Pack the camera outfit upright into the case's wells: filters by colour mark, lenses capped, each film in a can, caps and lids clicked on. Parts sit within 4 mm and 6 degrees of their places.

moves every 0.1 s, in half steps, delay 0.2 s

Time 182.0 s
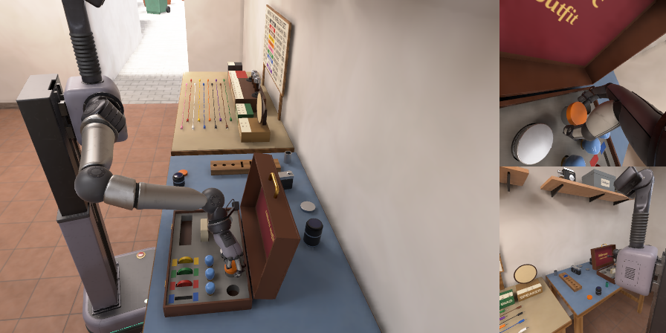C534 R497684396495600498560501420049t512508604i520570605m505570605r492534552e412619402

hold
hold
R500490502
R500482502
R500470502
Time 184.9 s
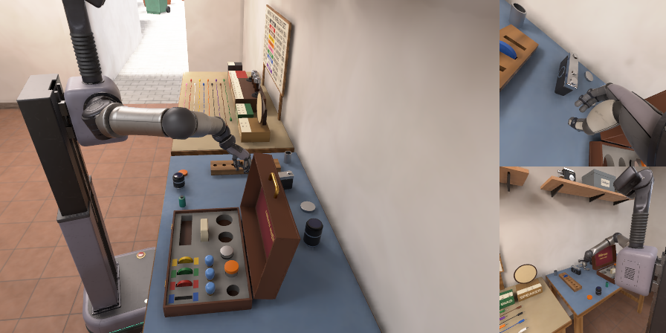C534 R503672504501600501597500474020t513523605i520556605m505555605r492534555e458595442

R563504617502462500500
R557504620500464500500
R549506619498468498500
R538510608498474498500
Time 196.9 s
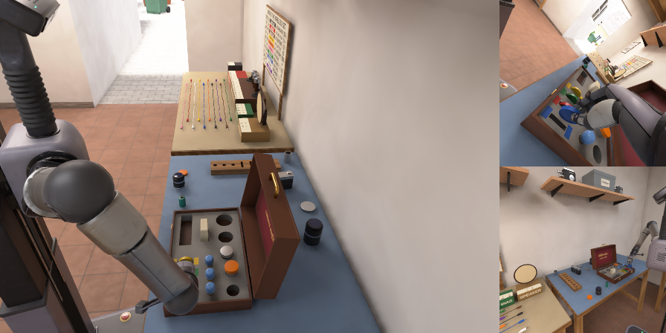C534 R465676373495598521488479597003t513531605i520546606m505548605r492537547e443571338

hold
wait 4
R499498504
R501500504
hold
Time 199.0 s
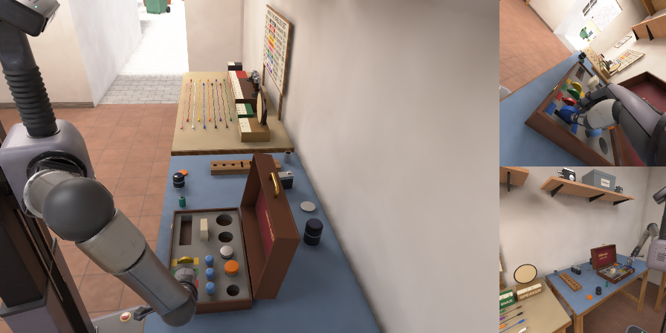C534 R466681372494597524498475597003t513531605i520546606m505548605r492537547e443577334

R495524520472500496500
R496526516478500497500
R497522510486500498500
R497514504
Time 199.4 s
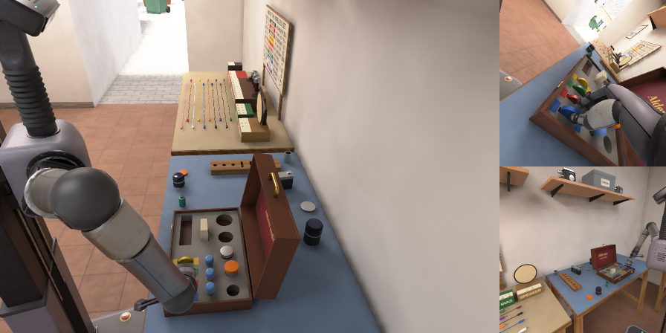C534 R465684373496599510497490599003t513531605i520546606m505548605r492537547e445574337

hold
hold
hold
R500500502t502507498i499496499m500497499
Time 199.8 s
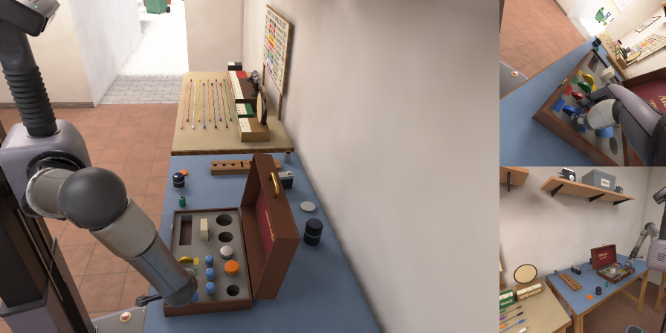C534 R465687374496600504497496600003t513531605i520546606m505548605r492537547e447575338

Rt501500500i500499500m500499500
Rt500498500i500501500m500502500
Rt500497500i500503500m500503500
Rt500497500i500504500m500504500
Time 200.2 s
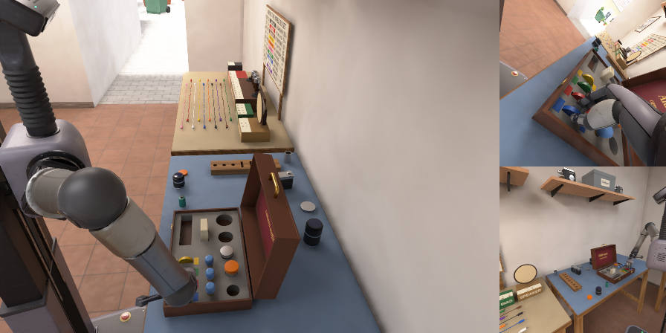C534 R465687374497600504497496600005t513530605i520547606m505548605r492537547e447575338

Rt500496500i500506500m500505500r500499502
Rm500503500r500499504
Rr500499504
Rr500499504
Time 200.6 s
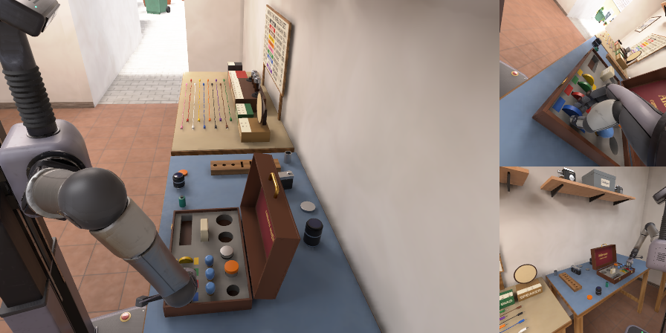C534 R465687374496600504497496600014t512526605i520552606m505553605r492536548e447575338

Rr500499504
Rr500499504
hold
hold
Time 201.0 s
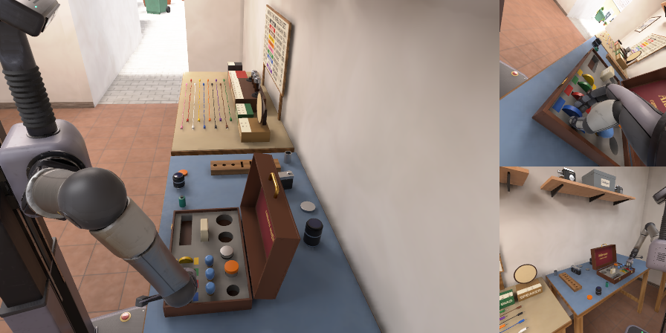C534 R465687374496600504497496600016t512525605i520554606m505554605r492534554e447575338

hold
R498490502
R498480502
R500468502
R501460506
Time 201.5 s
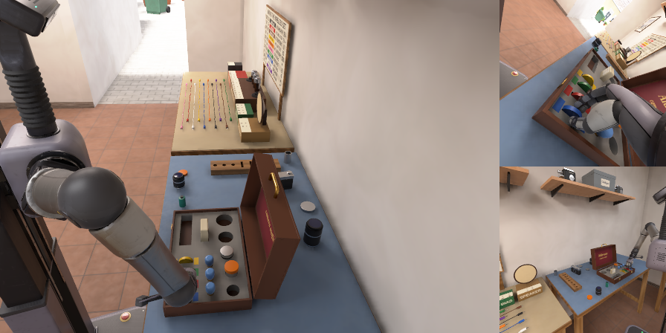C534 R465686374496600504497496600016t512525605i520554606m505554605r492534555e447575338

R510452530497498504500e499458540
R523444557497498506500e510454562
R535446589495500507500
R540454610495506507500
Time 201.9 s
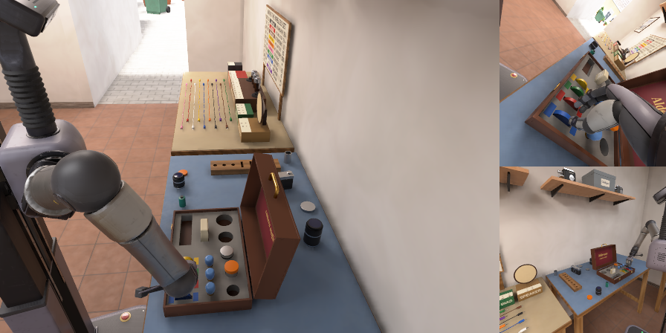C534 R466679376496600504497496600016t512525605i520554606m505554605r492534555e445569341

R534464622497512508500
R528470625499520504500
R516474627500530500500e511492538
R503478630501538496500e508500517
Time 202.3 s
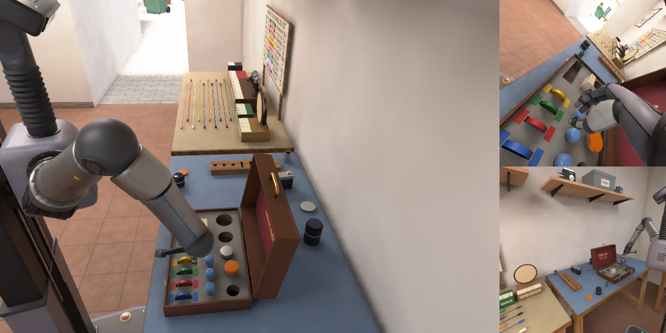C534 R472672395491600501501499600016t512525605i520554606m505554605r492534555e448563355

R491482630501542494500
R483484627501544494500
R480482624501544492500
R480478620499544492500
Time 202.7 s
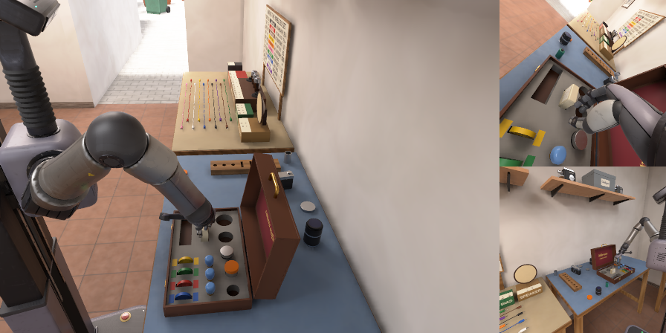C534 R473668418493600502522499597016t513525605i520554606m505554605r492534555e450563360

R486472621497544492500
R489470626497540492500
R490470634497534494500
R488474634499528496500e527496629
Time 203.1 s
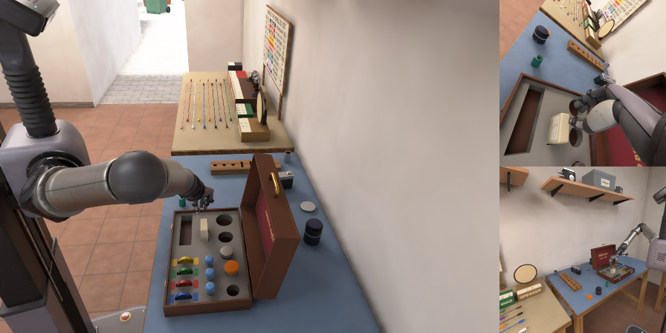C534 R470665438498600502546500589016t513525605i520554606m505554605r492534555e458577354

R485484617498520498500e517500619
R482496592e508504596
R484500556500504500500e502504561
hold
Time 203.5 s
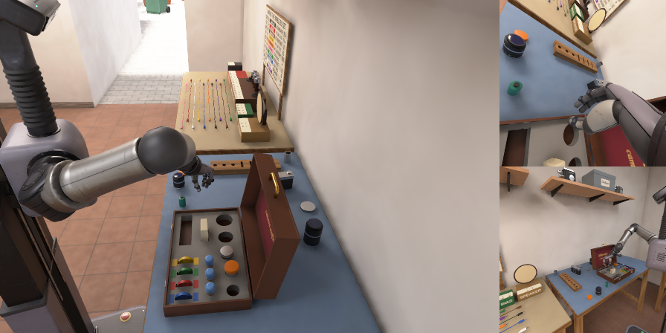C534 R468661460500600500560500580016t513525605i520554606m505554605r492534555e464577376

hold
R498500500
hold
B500501500
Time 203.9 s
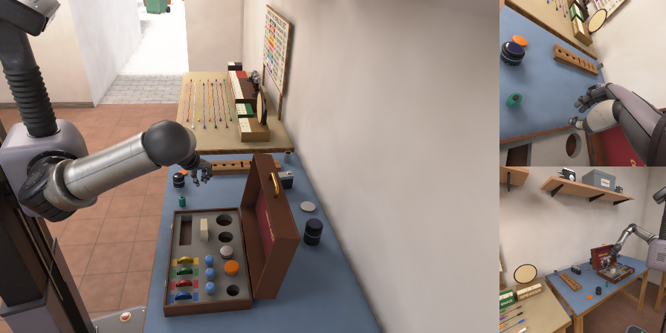C534 R467661465500600500561500579016t513525605i520554606m505554605r492534555e464577383

B504505503
B512513508
B521523513
B529532518
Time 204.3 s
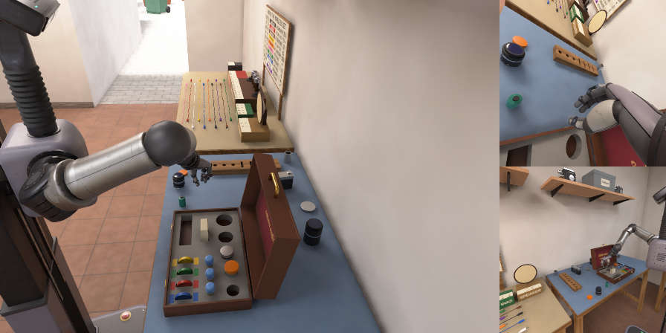C534 R466661466500600500560500580016t513525605i520554606m505554605r492534555e464577384

B535540522
B540546525
B542550528
B544551529
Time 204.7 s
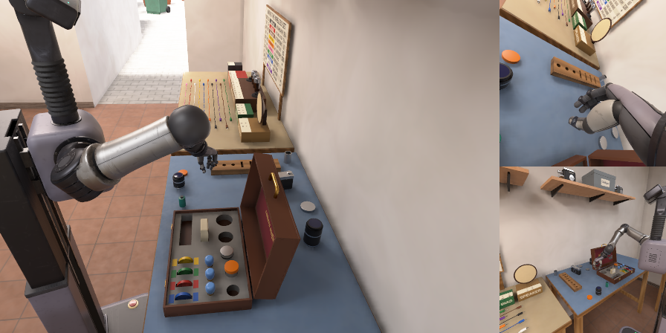C534 R470662490500600500556500583016t513525605i520554606m505554605r492534555e471577404

B544551529
B542548527
B537544524
B532537521
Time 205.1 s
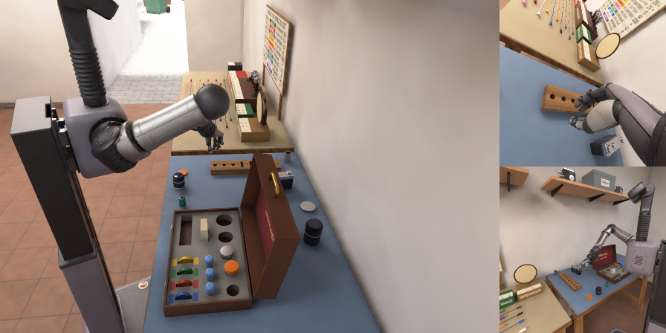C534 R473662524500600500549500587016t513525605i520554606m505554605r492534555e481577438

B525529517
B518519512
B509510506
hold
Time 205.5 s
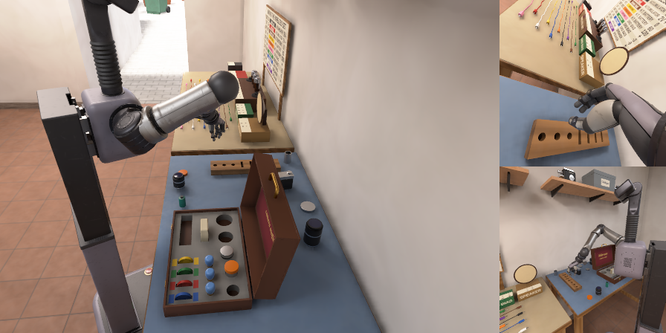C534 R472662548500600500544500590016t513525605i520554606m505554605r492534555e486577465

hold
hold
hold
hold
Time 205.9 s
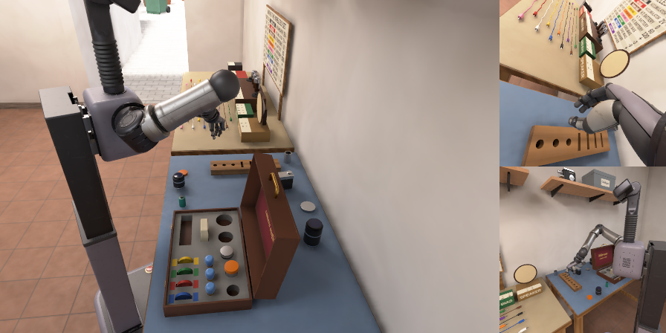C534 R472661549500600500543500590016t513525605i520554606m505554605r492534555e487577469

hold
hold
R518488498501506504500m500501500
R542478500501514510500t500491500i500509500m500509500
